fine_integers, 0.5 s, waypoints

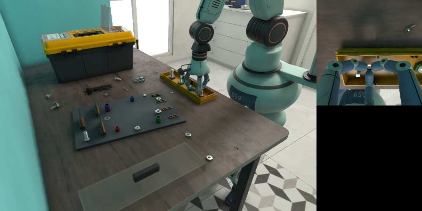R 260 -71 23, -2 1 -100, -53 -85 0, 10, tips 0 -13 133, 11 6 133, -11 6 133. Base. Camera 835 505 453, -46 -71 -53, -83 55 -1
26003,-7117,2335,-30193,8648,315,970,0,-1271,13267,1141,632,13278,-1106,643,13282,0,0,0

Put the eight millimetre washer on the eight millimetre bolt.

25273,-5301,4649,-28875,12403,119,0,0,-938,13051,622,352,12946,-613,340,12973,-12,3,0
